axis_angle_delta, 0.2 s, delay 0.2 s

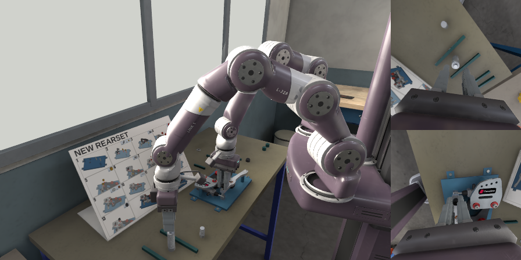R 361 57 78, 0 0 -100, 98 -18 0, 13. L 457 323 106, 0 1 -100, -33 95 1, 33. Base. Camera 216 825 623, 29 -87 -39, -95 -32 0

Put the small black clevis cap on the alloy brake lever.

right position: 0.0 0.0 -0.6; rotation: 0.65 -0.76 -0.05 0.1; gripper: 0.0
left position: 0.0 0.0 0.0
base: 0.0 0.0 0.0
